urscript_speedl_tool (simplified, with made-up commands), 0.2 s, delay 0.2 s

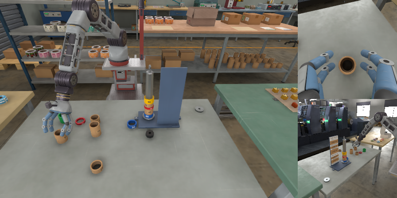R -424 575 543, -15 79 -59, -97 0 24, 68, tips 18 -42 146, 18 42 146, -18 42 147, -18 -42 147. Base. Camera 1368, 1 57 82, 100 -2 0

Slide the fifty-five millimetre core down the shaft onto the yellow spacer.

speedl(in_tool([-0.012, -0.001, 0.016, 0.00, 0.00, 0.00]), a=5)
rq_move(140)
set_thumb([0.000, 0.028, 0.000])
set_index([0.000, -0.027, 0.000])
set_middle([0.000, -0.031, 0.000])
set_ring([0.000, 0.027, 0.000])
set_base([0.000, 0.000, 0.00])
